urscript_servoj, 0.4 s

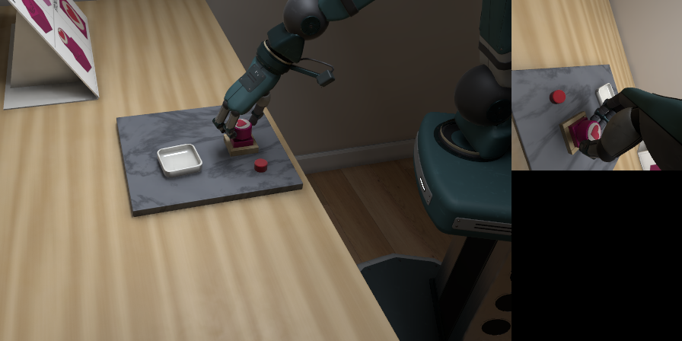R joints -13 3 124 20 -38, 507 93 66, 11 -35 -93, 73 66 -17, 32, tips 16 23 125, 21 71 125, 4 69 125. Torso joints 468. Camera 419 901 628, 5 -77 -64, -99 -11 5
servoj([-0.2236, 0.0562, 2.1629, 0.3559, -0.6558])
rq_move(171)
set_thumb([0.016, 0.023, 0.125])
set_index([0.021, 0.071, 0.125])
set_middle([0.004, 0.069, 0.125])
set_torso([0.468])

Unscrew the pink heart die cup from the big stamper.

servoj([-0.2457, 0.0066, 2.2784, 0.1804, -0.9569])
rq_move(209)
set_thumb([0.016, 0.034, 0.122])
set_index([0.021, 0.063, 0.124])
set_middle([0.004, 0.067, 0.124])
